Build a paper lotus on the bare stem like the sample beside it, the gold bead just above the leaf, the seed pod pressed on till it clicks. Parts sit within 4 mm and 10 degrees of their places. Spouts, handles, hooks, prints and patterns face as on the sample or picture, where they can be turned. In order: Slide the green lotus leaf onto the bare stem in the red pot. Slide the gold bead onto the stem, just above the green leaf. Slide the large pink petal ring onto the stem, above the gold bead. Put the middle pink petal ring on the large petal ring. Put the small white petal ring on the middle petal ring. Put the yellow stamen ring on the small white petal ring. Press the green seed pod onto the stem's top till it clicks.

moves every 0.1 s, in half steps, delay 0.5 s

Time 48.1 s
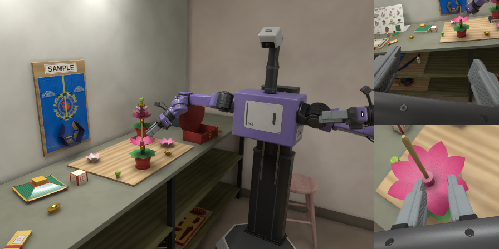C516 R449617605425565487484501599030e498587696 L618564494406515531534535587094e714593538

R498534626500550497500
R505534626500550497500
R515532623500550497500
R524532621500550497500
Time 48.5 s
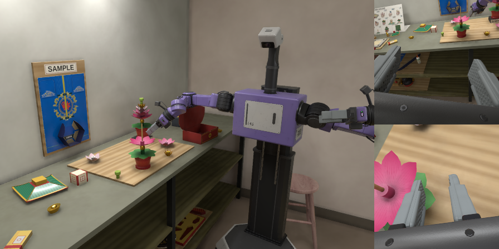C516 R447621624426567505508502600034e504588702 L618564494406515531535535587094e714593538

R536534617500550497500
R547534615500550497500
R559536611499550496500
R568540609499550496500
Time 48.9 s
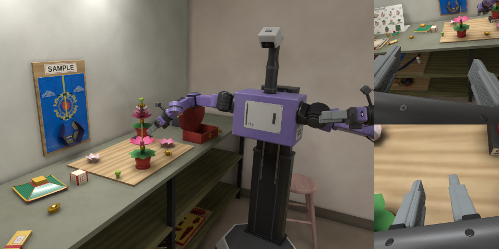C516 R447626643431568524535502594034e512591709 L618564494406515531535535587094e714593538

R570546603499548496500
R567552595500544497500
R552554573500534497500e546496517
R535548548500522497500
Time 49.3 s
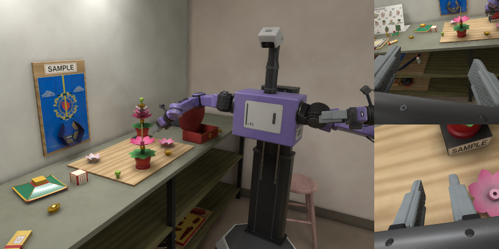C516 R453631662441569542559501581034e520591714 L618564494406515531535535587094e714593538

R520534525
hold
R502508503500502500500
hold
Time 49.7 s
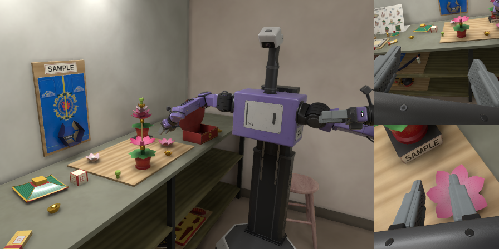C516 R463639678455571554577501564034e531591719 L618564494406515531535535587094e714593538

hold
hold
R499514498500500500495
R499528498
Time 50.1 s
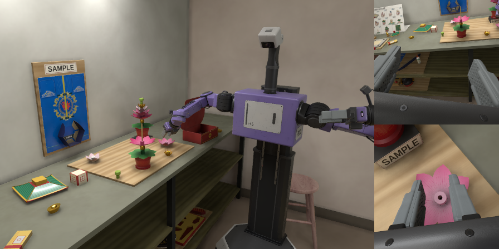C516 R467644683459571557581500558034e535591720 L618564494406515531535535587094e714593538

R499544498
R497552500
R497550500
R499542498
R500526500
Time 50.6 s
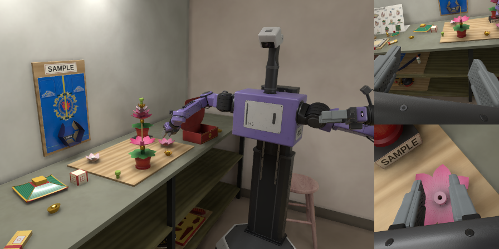C516 R467644683459571558582500558033e535591720 L618564494406515531534535587094e714593538

hold
hold
hold
R500500500500500500488
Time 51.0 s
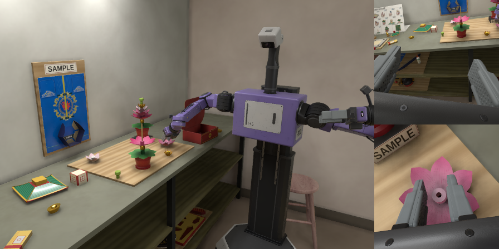C516 R466652683459571558582500558029e533593719 L618564494406515531534535587094e714593538

hold
hold
hold
R500496500500500500495
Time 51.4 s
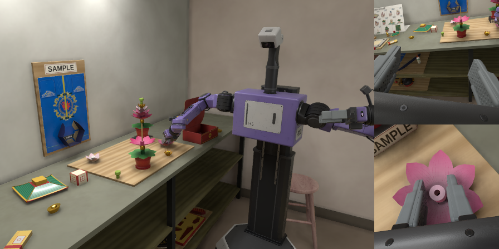C516 R466655683459571558582500558029e533594719 L618564494406515531534535587094e714593538

R500480500500494500500
R498458497500488500500
R487430487500480500500
R476408473500472500500
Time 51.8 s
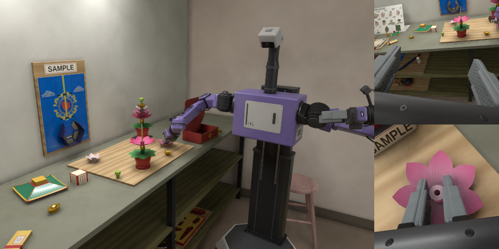C516 R466655683459571558582500558021e533594719 L618564494406515531534535587094e714593538

R459400454500466500500
R445402439501462502500
R434408425501460502500
R427416417501462502500
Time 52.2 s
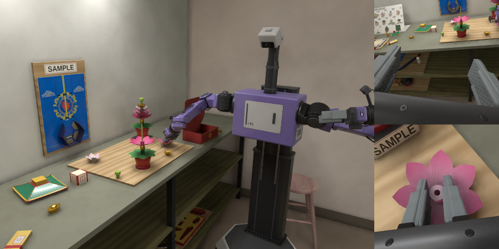C516 R466651682457571556579500561020e534594719 L618564494406515531535535587094e714593538

R425420411500462500500
R429424406500462500500
R436424403498462501500
R444424396498462501500
